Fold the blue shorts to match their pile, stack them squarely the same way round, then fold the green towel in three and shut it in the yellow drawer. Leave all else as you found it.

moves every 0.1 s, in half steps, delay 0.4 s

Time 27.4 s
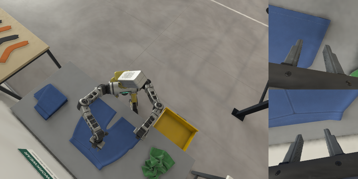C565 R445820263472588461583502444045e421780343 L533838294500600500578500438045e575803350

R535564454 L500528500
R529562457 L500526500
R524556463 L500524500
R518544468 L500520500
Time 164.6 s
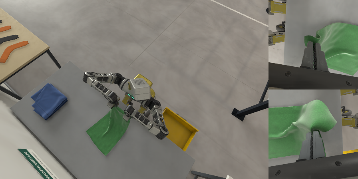C565 R477806354500600500562500578003e423764401 L509806328500600500438500422004e570769293

R504508504502500498500 L504510504
R507518507 L505520507502500498500
R509530511504500496500e496506500 L507530509504500496500
R511538513506500497500 L509536513507500495500
R512542516507500495500 L512542516507500495500
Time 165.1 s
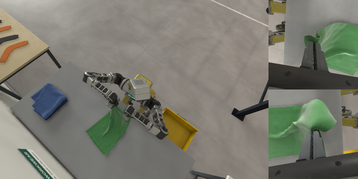C565 R477807354500600500562500578003e423764401 L510807329500600500437500422004e570769293

R514546518507500495500 L514548516507500495500
R514548518507500495500 L512550516507498495500e503516492
R512550516507500495500 L512550517507500495500
R512550516507500495500 L512548516507500495500
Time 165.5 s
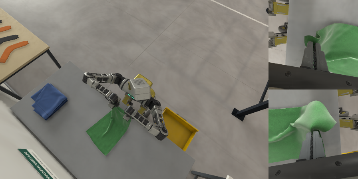C565 R479814357503600504562495578003e422766400 L512815331503600504437505422004e569772291

R512550516507500495500e493518491 L511548513507500495500
R511550513507500495500e495516491 L511550513507500495500
R511550513507502495500 L511550513506500497500
R511550513505500494500 L511550513506500497500
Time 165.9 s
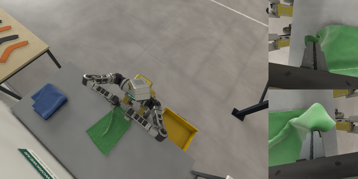C565 R482825361507599509562489578003e420771398 L514826335507599508438511422004e569776289

R509548511504500496500 L509550511504500496500
R507546511504500496500 L507546511504500496500
R507542509504500496500 L507540509e494514495
R505532507 L505534507502500498500
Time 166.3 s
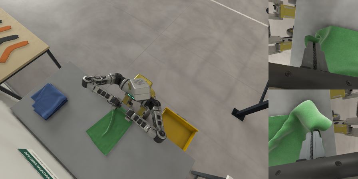C565 R485837364510599513561483577003e418776395 L517837338510599513438517423004e568782287

R504524504502500498500 L506524505502500498500
R502514502 L502512502
hold
L500500500
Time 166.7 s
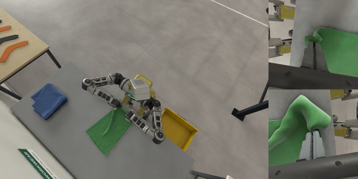C565 R486846366512598516561480576003e418780393 L518846340512598515439520423004e567786285

hold
R500498500500500500531 L500500500500500500531
hold
hold
hold
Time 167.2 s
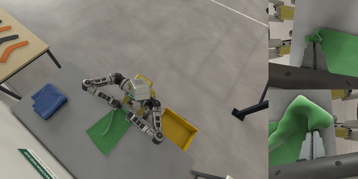C565 R486847366513598516561479576003e417781392 L519847340513598516439520424004e566787285

R500498500 L500498500
R500486500 L500486500
R500470500498500502500 L500468498498500502500
R498454498496500504500 L498452498
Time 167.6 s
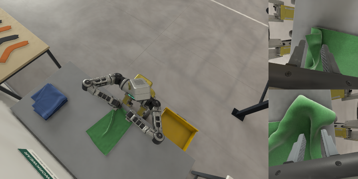C565 R486847366513598516561479576034e417781392 L519847340513598516439520424035e566787285

R495444493496500504500e508466519 L495444493496500504500
R478444479491500507500 L483444476491500507500
R462450465487500511500 L471450456487500509500
R449462456487500511500 L460462443487500509500e503482506
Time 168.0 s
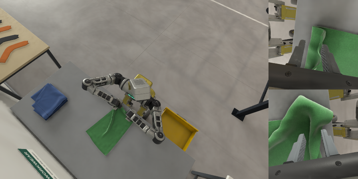C565 R486841366512598515561481577034e418778394 L518841340512598515439519423035e567784286

R443472453489500509500 L457474439489500509500e502488504
R441480451491500507500 L455482434491500507500e498496502
R439484449491500507500 L453484434491500507500
R439488451491500507500 L453486434491500507500
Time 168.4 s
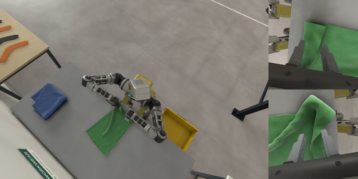C565 R477829358505600506562493578034e418773399 L511830330505600506438508422035e569779288

R441490451491500507500 L453490434491500507500
R441492449491500507500e500500500 L453494432489500507500
R439494451491500509500 L453494434489500507500
R441496451491502509500 L451496434491500509500
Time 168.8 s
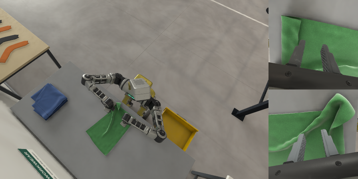C565 R464826347500600499562501578034e416775401 L501826315500600500438500422035e568779288

R441500451491504507500 L451502434491500509500e480504500
R443508449491504507500 L451508434489500507500e478502501
R443512451491506509500 L451512436489500507500e474506501
R445516451491506509500 L453518436491500507500e474512499
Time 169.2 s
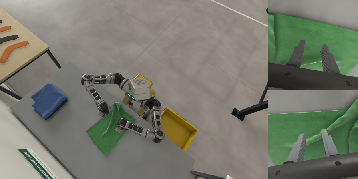C565 R452825337495600494563508578034e416776401 L492825303495600494438492422035e563780287

R447520454491506507500 L453520436491500507500e474514499
R447526454491506507500 L453524438491500509500e472516499
R447530454491506507500 L454530440491500509500e472518499
R451532456493504507500 L454534440491500507500
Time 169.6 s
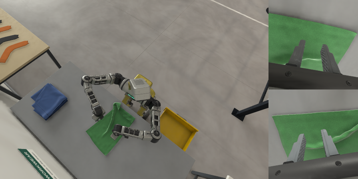C565 R438828325488598487565517574034e416778399 L480828286490599486438483423035e558782287

R452534458493504507500 L456536443491500507500
R456534461493504507500 L460534449493500507500
R461532467493504505500 L465532456493500505500
R471526475494504503500 L472526465496500504500
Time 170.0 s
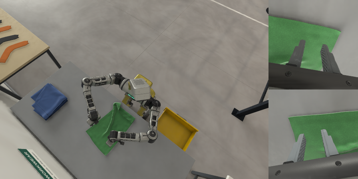C565 R428834317483597483567524571034e416782395 L471834275485597481439476424035e551786287

R478520481496504504500e503504490 L479520473496500504500
R487510488 L487510486
hold
L500500500
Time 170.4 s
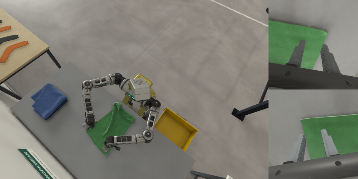C565 R420841309479596479568530567034e416787391 L464841265482596477440471425035e545791288

hold
hold
hold
B503500500
